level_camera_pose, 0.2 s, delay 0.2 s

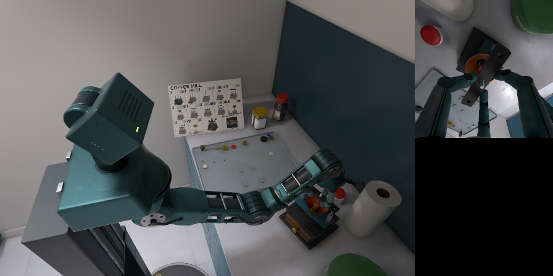R 381 789 515, -1 100 -1, -85 -2 -53, 37, tips 0 -23 154, 25 14 153, -25 14 154. Base. Camera 991, -3 68 73, 100 4 0
R595697379499600499415498447037t500500500i500500500m500500500 B500500500

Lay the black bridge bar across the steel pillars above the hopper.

R595703379499600499415498447022t500517492i491494497m509494497
